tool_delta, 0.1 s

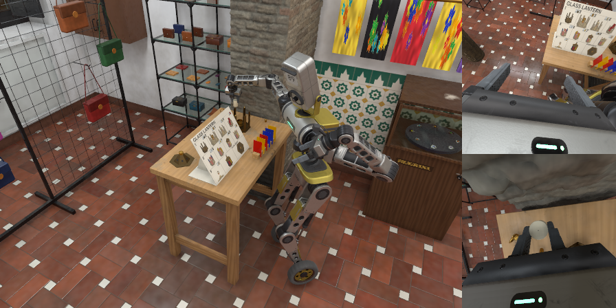R 26 1101 2158, 15 92 36, 92 1 -39, 33. L 282 817 1108, -73 63 26, 40 9 91, 110. Base. Camera 1223, 0 59 81, 100 1 0

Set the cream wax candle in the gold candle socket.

R499510460504500491490 L500500500
